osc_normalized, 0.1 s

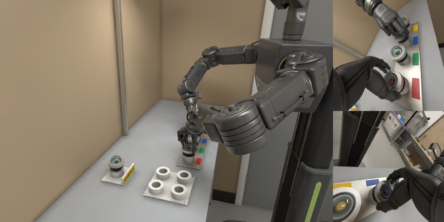R 366 -102 69, 1 -1 -100, -54 84 -2, 60, tips 13 3 105, 20 76 105, 5 75 105, -8 34 53, -18 33 48. L 394 75 70, -2 2 -100, -55 84 3, 60, tips 13 -3 104, 20 -76 105, 5 -76 105, -8 -34 52, -18 -33 47. Base. Camera 376 892 547, 13 -92 -37, -99 -14 1

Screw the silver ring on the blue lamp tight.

[-0.001, -0.004, -0.002, 0.004, 0.000, 0.138, -0.50, 0.000, 0.000, 0.000, 0.000, 0.000, 0.000, 0.000, 0.000, 0.000, 0.000, -0.002, 0.007, 0.004, -0.005, 0.007, -0.003, -0.002, -0.004, -0.008, -0.012, 0.147, -0.49, 0.000, 0.000, 0.000, 0.000, 0.000, 0.000, 0.000, 0.000, 0.000, 0.000, 0.000, 0.000, 0.006, 0.005, -0.004, 0.000, 0.000, 0.000]
